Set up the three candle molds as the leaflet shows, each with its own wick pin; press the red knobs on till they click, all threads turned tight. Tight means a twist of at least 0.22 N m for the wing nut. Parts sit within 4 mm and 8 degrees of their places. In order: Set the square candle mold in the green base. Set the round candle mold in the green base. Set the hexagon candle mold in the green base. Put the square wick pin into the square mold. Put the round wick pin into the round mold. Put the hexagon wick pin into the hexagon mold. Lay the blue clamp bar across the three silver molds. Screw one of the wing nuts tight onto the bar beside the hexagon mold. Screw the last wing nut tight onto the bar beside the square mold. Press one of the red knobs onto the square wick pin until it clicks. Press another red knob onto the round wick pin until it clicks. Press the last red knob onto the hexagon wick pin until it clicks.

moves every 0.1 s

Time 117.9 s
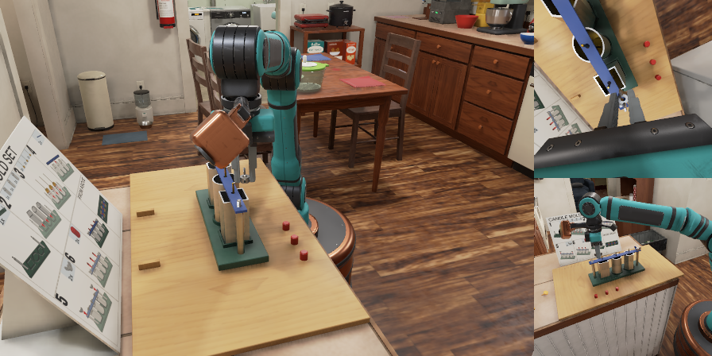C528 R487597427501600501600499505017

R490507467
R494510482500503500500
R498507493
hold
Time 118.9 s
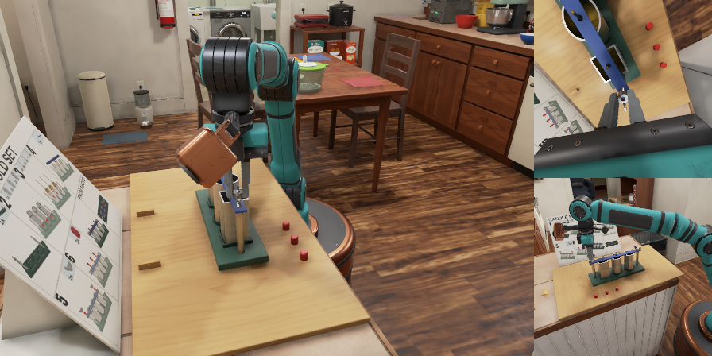C528 R485600420501600501600499501017

R501502502
R501504502
R501505502
R501506502
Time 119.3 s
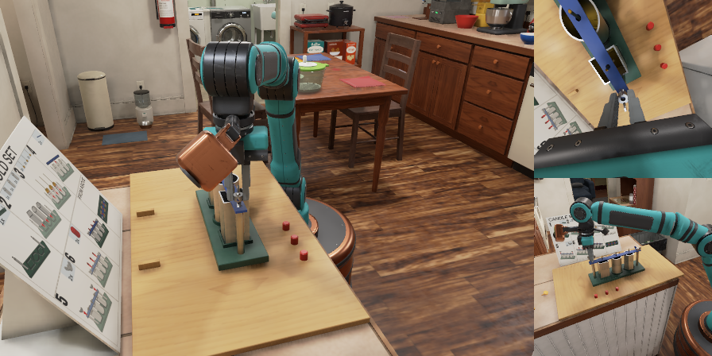C528 R485602420501600501600499501017

R501506502
R501506501
R501505501
hold
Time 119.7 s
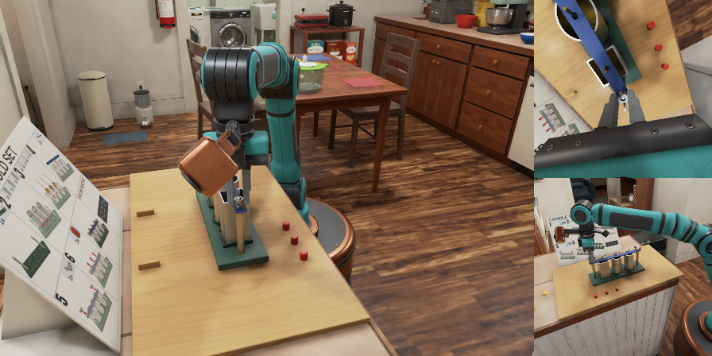C528 R485604420501600501600499501017

hold
hold
R501501501500523501500
R501500501500545501500
R501500501501563501500
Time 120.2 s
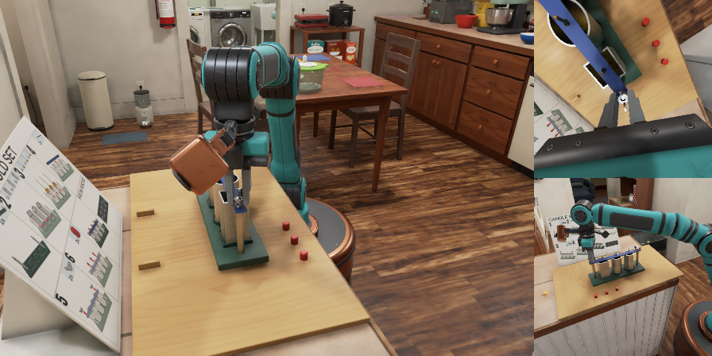C528 R485604420501600500598499482017

R500500501501569501500
R500500501501571501500
R500500501501571501500
R500500501501571501500
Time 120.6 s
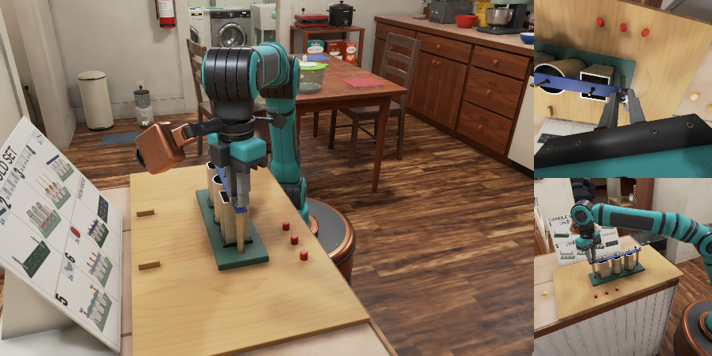C528 R485604420501600500557499418017

R500500502501571501500
R500500502501571501500
R500500502502572500500
R500500502502572500500
